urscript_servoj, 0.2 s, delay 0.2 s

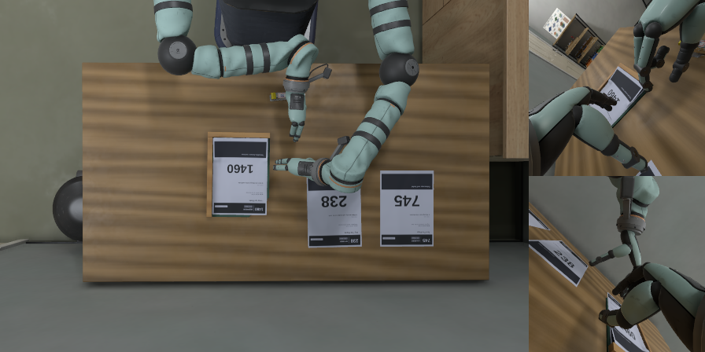R joints 106 19 -83 101 62 -123 146, 560 104 72, 56 0 -83, 83 0 56, 18, tips 13 18 104, 13 61 105, 6 37 62. L joints 89 41 -43 58 133 -103 -23, 646 114 74, -1 -1 -100, -2 100 -1, 81, tips 13 11 103, 18 -89 104, 3 -89 105. Torso joints 139. Base. Camera 674 10 1313, 1 2 -100, -8 100 2
servoj([1.8464, 0.3366, -1.4486, 1.7591, 1.0857, -2.1553, 2.5540]) # right
rq_move(197) # right
set_thumb([0.013, 0.018, 0.104]) # right
set_index([0.013, 0.061, 0.105]) # right
set_middle([0.006, 0.037, 0.062]) # right
servoj([1.5599, 0.7153, -0.7505, 1.0160, 2.3229, -1.8028, -0.3944]) # left
rq_move(0) # left
set_thumb([0.013, 0.011, 0.103]) # left
set_index([0.018, -0.089, 0.104]) # left
set_middle([0.003, -0.089, 0.105]) # left
set_torso([0.139])
set_base([0.000, 0.000, 0.0000])

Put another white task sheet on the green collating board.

servoj([1.8485, 0.3177, -1.4443, 1.7391, 1.0871, -2.1559, 2.5491]) # right
set_thumb([0.013, 0.018, 0.105]) # right
set_index([0.012, 0.061, 0.105]) # right
servoj([1.5740, 0.6917, -0.7510, 0.9775, 2.3207, -1.8125, -0.4204]) # left
set_thumb([0.013, 0.011, 0.104]) # left
set_index([0.018, -0.089, 0.105]) # left
set_base([0.000, 0.000, 0.0003])
